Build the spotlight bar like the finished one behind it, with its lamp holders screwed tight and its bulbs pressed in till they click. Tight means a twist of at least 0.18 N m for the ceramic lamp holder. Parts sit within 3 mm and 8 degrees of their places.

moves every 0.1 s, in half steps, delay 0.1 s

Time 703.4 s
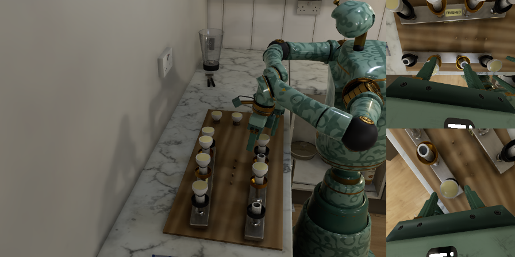C530 R565686561484596475416500554064e588634647 L545672521483598507539500592067e607632469

R525466598506502497500 L501508592
R528480604506502497500 L502510602e444456547
R528492607504502496500 L502512607e441450559
R528496607504502496500 L502512607e438458568
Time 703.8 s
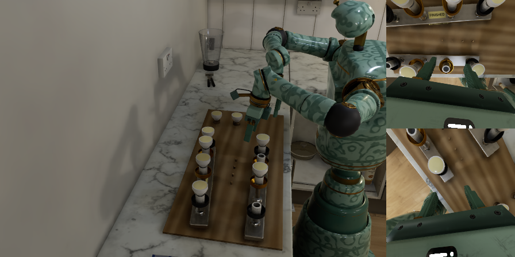C530 R570678581486597478417500556064e589627666 L546675540483598506539501592067e596624477

R529498608507504496500 L501512609
R531498607507504496500 L501512609
R531498607504502496500 L501512606501500501500
R529498608504502496500 L501512609
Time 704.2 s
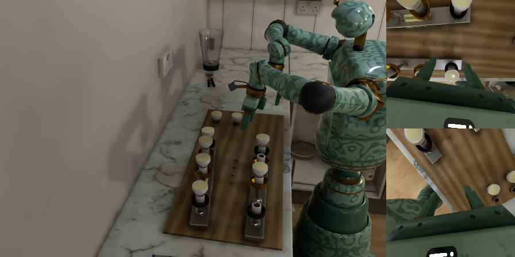C530 R576677604487597482418500558064e595625687 L546678565483598506539501592067e582616494

R529498608507502496500 L501512609
R529498608507502496500 L501512609
R528498607506502494500 L500512608
R531498607506504494500 L500512608
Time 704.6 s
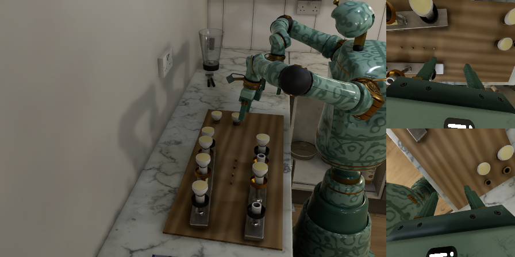C530 R582676628489598485419500559064e607625707 L546681589483598507539500592067e572613515

R531498607 L500512610
R529498608506502497500 L500512610
R529500605507502496500 L501514609
R528504593506502494500 L501520606
